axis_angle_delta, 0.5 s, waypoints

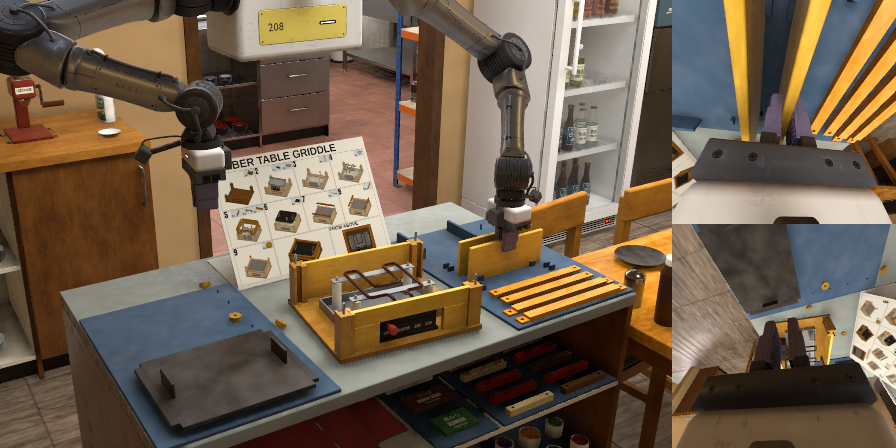R 341 -339 334, 1 -1 -100, -99 10 -1, 13. L 332 393 81, 0 0 -100, 100 1 0, 10. Base. Camera 1614 -820 846, -80 47 -38, 51 86 0

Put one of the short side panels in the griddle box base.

left position: 0.3 -1.7 7.3; rotation: 0.01 -0.01 -1.00 7.7; gripper: 0.0
